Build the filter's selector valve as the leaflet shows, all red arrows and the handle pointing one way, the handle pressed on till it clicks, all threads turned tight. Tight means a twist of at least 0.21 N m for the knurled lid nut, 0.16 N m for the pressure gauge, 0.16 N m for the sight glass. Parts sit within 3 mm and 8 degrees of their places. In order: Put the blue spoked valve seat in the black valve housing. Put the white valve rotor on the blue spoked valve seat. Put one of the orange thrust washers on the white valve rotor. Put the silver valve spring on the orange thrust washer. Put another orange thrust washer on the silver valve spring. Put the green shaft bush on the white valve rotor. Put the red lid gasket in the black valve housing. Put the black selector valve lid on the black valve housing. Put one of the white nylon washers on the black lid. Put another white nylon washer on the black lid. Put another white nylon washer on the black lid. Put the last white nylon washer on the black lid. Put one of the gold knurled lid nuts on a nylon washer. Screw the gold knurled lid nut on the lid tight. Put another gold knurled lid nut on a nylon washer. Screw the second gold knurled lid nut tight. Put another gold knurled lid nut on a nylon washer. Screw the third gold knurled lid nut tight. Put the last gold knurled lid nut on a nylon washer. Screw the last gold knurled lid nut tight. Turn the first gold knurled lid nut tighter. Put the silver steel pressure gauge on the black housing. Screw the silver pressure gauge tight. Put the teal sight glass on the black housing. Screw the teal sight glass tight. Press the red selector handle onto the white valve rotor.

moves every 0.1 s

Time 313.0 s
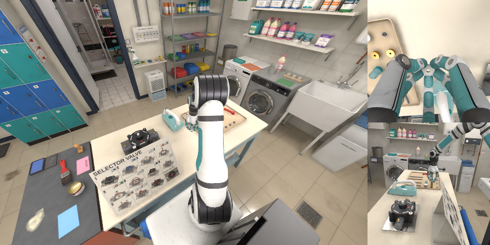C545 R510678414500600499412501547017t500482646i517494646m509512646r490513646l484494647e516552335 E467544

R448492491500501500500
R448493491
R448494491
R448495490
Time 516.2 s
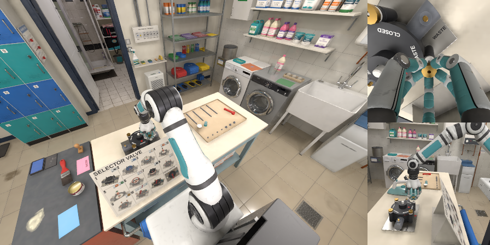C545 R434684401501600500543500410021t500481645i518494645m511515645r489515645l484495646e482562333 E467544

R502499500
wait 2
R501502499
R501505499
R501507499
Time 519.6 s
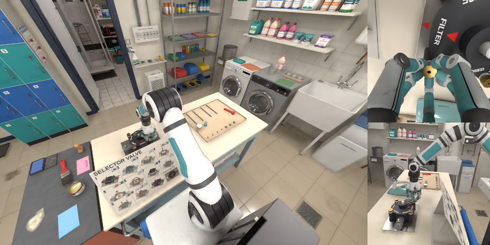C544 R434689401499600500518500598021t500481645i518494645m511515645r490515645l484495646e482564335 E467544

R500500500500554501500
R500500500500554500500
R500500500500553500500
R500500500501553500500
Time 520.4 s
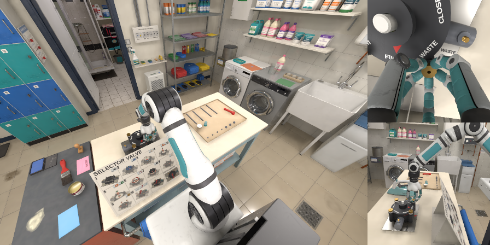C544 R434689401500600501598500480021t500481645i517494645m511516645r489515646l483495646e481564335 E467544

R500500501501553500500
R501500501501550500500
R501500501500532500500
hold
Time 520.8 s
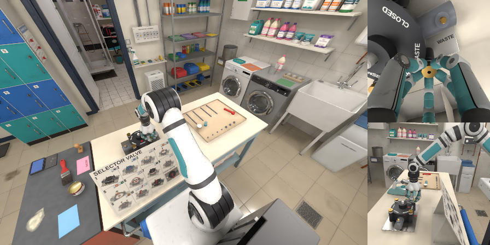C544 R434689401501600500571500430021t500482645i518495645m511516645r489515646l483495646e481564335 E467544

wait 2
Rt500508496i489504494m495490495r505488494l511504494
Rt500501500i499500500m500499500r500499500l501500500
Rt500499500i501500500m500501500r500501500l499500500
R501500500501499500500
R501500500501498500500t500499499i501500499m501500499r500500499l500500499
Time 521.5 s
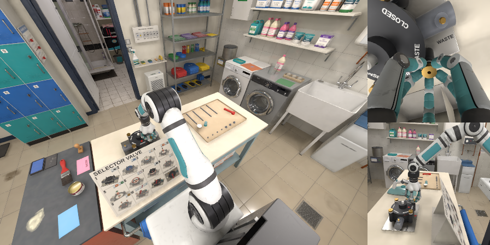C544 R434689401501600501572500430025t500480645i519494645m511518646r488518646l481495646e481564335 E467544

R501500500500497500500l500500499
R501500500500495500500t500495500i505498500m503503500r497503500l495498500
R501499500500490500500t500494501i506497501m505504500r495505500l492497500
R501498500500474500500m506505501r495505500l492497500
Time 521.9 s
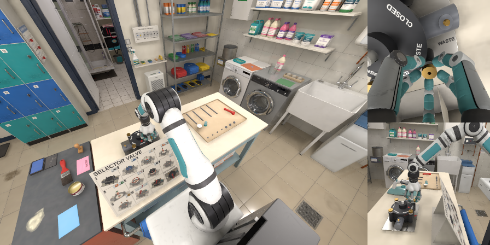C545 R434690401501600501580500440034t500475646i524493645m515521645r485520646l477493646e481564335 E467544

R502498499500457501500t500497501m503503501r497503500l495498501
R502499499500449501500t500498501i502499501m501501501l498499501
R502499499500448500500r500500501
R501499499500448500500
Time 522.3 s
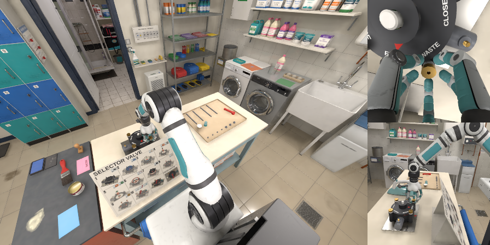C545 R434689401500600501599500510039t500473647i526491646m517523646r483523646l473491647e481564335 E467544

R501499499500447500500
R502499500500447500500
R502498500500447500500
R501498500500448500500
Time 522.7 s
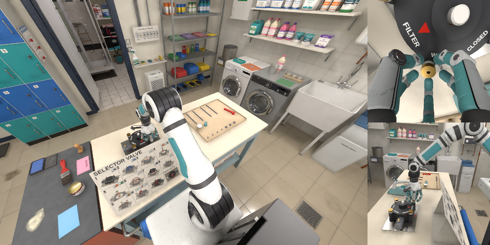C545 R434689401499600501563500578039t500473647i526491646m517523646r483522647l473491647e482564335 E467544

R501499499500448500500
R502499499500447500500
R502499500500447500500
R502499500500448500500
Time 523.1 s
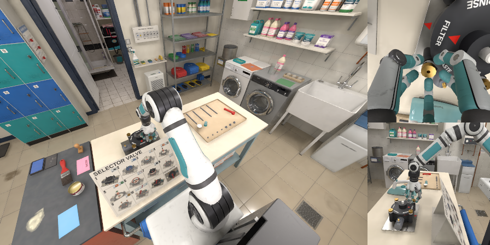C545 R434689401499600500490500599039t500473647i526491646m517523646r483522647l473491647e482564335 E467544

R502500500500448500500
R501499500500447500500
R501499500500447500500
R502499499500448500500
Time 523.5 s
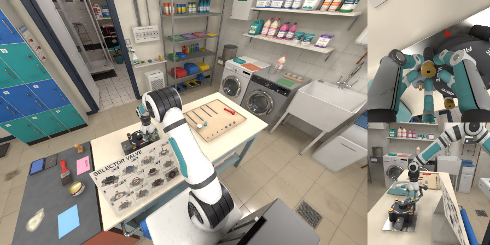C545 R434689401499600499423500563039t500473647i526491646m517523646r483522647l473491647e482564335 E467544

R502499500500448500500
R501499500500447499500
R501499500500447499500
R501499500500447500500
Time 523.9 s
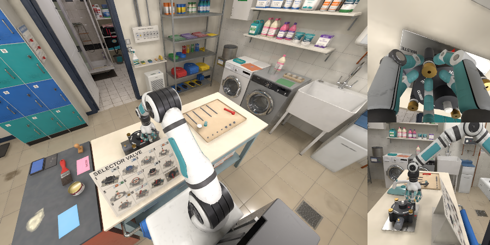C545 R434689401501600499400501490039t500473647i526491646m517523646r483522647l473491647e481565335 E467544

R501499500500448501500
R501499500500448500500
R501499500500447500500
R501499500500447500500
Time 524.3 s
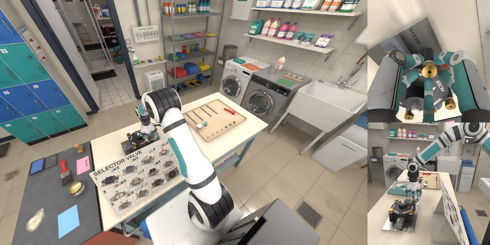C545 R434689401501600499429500429039t500473647i526491646m517523646r483522647l473491647e481565335 E467544

R501499500500448500500
R501499499500448500500
R501499499500447500500
R501499499500447500500
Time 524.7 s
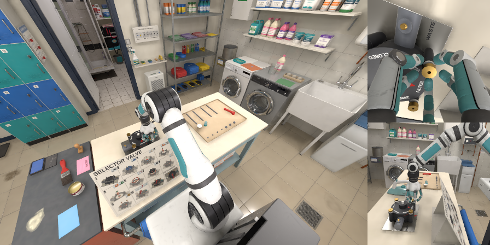C545 R434689401502600500509500400039t500473647i526491646m517523646r483522647l473491647e481565335 E467544

R501499500500451500500
R501499500500469501500
hold
hold
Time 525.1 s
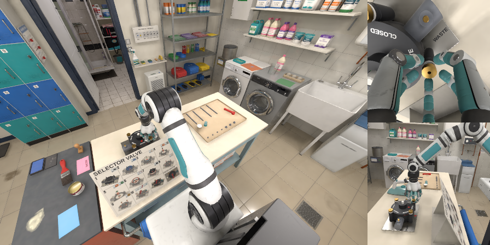C545 R434689401501600500545500411039t500473647i526491646m517523646r483522647l473491647e481564335 E467544

hold
Rt500503500i497501500m498498500r503497500l504501500
Rt500505500i496502500m497496500r504495500l505502500
Rt500505500i496502500
R501499500500501500500t500505500i495502500m497496500r504495500l505502500
